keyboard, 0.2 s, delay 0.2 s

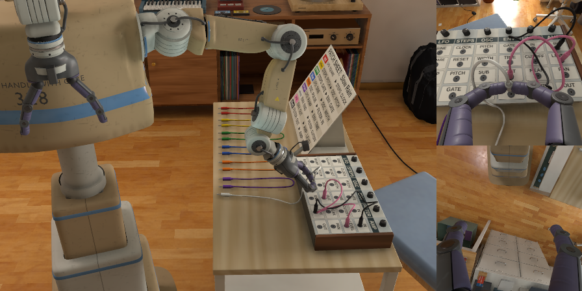R -309 493 806, 0 100 0, 96 0 28, 126, tips 0 -74 146, 0 74 147. L 265 891 1095, 73 69 2, 3 0 -100, 5, tips 0 11 130, 0 -11 131. Base. Camera 1732, -1 57 82, 100 2 0

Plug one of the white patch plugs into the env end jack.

L> f2 s1 x5 thumb 0 2 2 index 0 -2 2
